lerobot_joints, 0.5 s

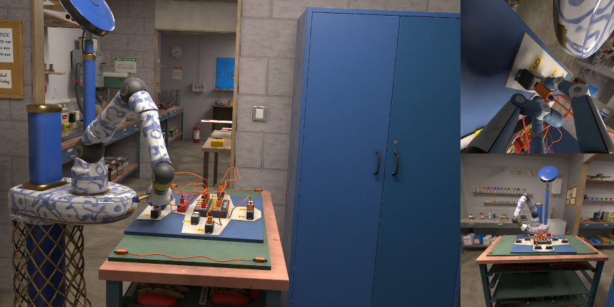R joints 12 39 -7 114 31 74 -154, 352 24 75, -43 61 -67, -19 66 73, 33, tips 0 28 102, 20 10 147, -20 11 147. Torso joints 573. Base. Camera 1186 -1442 555, -34 93 -15, 93 35 4
{"j1.pos": 12.0, "j2.pos": 39.0, "j3.pos": -7.0, "j4.pos": 113.6, "j5.pos": 31.3, "j6.pos": 73.7, "j7.pos": -153.5, "grip.pos": 24, "thumb_x.pos": 0.0, "thumb_y.pos": 28.3, "thumb_z.pos": 101.6, "index_x.pos": 20.5, "index_y.pos": 10.3, "index_z.pos": 147.2, "middle_x.pos": -20.0, "middle_y.pos": 11.5, "middle_z.pos": 146.6, "t1.pos": 572.7, "forward.pos": 0.0, "left.pos": 0.0, "turn_left.pos": 0.0}

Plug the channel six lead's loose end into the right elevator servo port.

{"j1.pos": 12.0, "j2.pos": 37.8, "j3.pos": -7.0, "j4.pos": 113.7, "j5.pos": 31.0, "j6.pos": 74.6, "j7.pos": -152.9, "grip.pos": 24, "thumb_x.pos": 0.0, "thumb_y.pos": 28.6, "thumb_z.pos": 101.7, "index_x.pos": 20.3, "index_y.pos": 11.0, "index_z.pos": 146.9, "middle_x.pos": -20.5, "middle_y.pos": 11.8, "middle_z.pos": 145.8, "t1.pos": 572.7, "forward.pos": 0.1, "left.pos": 0.0, "turn_left.pos": 0.0}
